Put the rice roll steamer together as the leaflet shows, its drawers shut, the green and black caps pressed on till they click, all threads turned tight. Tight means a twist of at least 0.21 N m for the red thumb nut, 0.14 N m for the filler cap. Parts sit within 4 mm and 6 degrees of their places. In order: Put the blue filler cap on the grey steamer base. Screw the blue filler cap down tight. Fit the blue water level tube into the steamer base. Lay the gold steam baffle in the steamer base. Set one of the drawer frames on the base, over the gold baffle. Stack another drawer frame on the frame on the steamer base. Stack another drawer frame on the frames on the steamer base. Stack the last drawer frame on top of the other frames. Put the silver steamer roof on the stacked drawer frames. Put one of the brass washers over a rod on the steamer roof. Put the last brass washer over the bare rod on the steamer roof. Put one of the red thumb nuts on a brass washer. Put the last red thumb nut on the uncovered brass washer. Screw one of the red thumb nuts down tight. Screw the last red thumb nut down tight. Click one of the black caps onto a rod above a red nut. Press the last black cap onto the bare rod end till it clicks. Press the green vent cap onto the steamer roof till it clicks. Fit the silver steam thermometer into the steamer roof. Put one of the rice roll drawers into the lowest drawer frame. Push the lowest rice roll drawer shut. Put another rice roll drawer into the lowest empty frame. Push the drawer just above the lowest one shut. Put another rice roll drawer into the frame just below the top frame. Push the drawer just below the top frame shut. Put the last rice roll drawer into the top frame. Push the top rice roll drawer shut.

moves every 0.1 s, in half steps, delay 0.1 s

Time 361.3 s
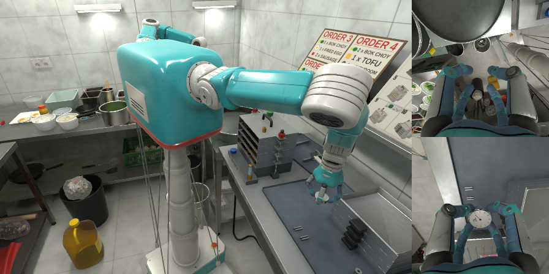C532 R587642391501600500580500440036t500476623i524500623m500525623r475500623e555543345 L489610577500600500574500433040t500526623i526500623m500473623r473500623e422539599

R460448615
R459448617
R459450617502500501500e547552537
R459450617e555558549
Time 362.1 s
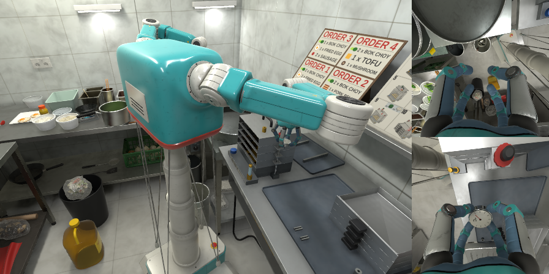C532 R570622439500600501580500441036t500476623i524500623m500525623r475500623e572564363 L489610577500600500574500433040t500526623i526500623m500473623r473500623e422539599

R464460608
R467466595
R474478575
R479490558
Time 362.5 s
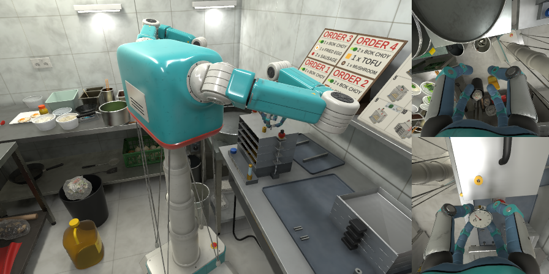C532 R563615461500600501580500440036t500476623i524500623m500525623r475500623e582572390 L489610577500600500574500433040t500526623i526500623m500473623r473500623e422539599

R488504539
R492512522
R495510509
hold
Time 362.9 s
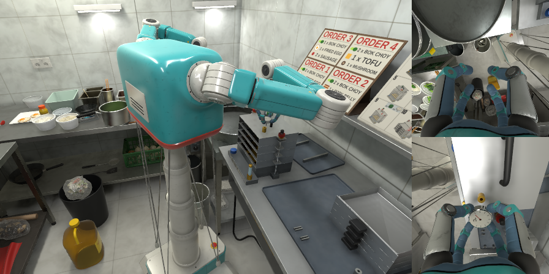C532 R561616469500600501580500440036t500476623i524500623m500525623r475500623e584574401 L489610577500600500574500433040t500526623i526500623m500473623r473500623e422539599

hold
hold
R499498502
R499502504
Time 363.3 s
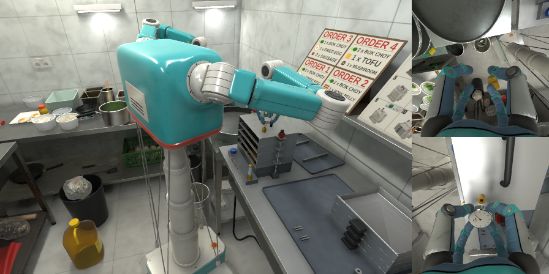C532 R561617469500600501580501440036t500476623i524500623m500525623r475500623e583575401 L489610577500600500574500433040t500526623i526500623m500473623r473500623e422539599

R499504507
R499504507
R499502507
R499502507
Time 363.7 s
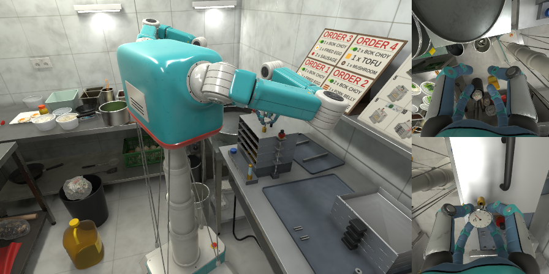C532 R561618470500600501580501440036t500476623i524500623m500525623r475500623e583575402 L489610577500600500574500433040t500526623i526500623m500473623r473500623e422539599

R499504507
R499504504
R499504502
R497506500
